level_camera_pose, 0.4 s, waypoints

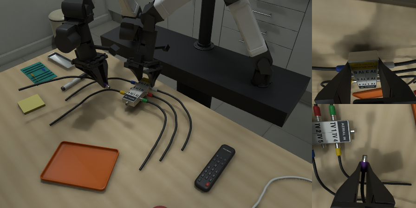R -180 543 731, 15 98 -15, -64 -2 -77, 12. L -46 608 825, -19 92 -34, 86 -1 -51, 50. Camera 656, -1 66 76, 100 2 0
R455636433515598485436498423012 L489652456481592466586499449050

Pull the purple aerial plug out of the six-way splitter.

R455636433515598485436498423007 L487653457479592466586501449039
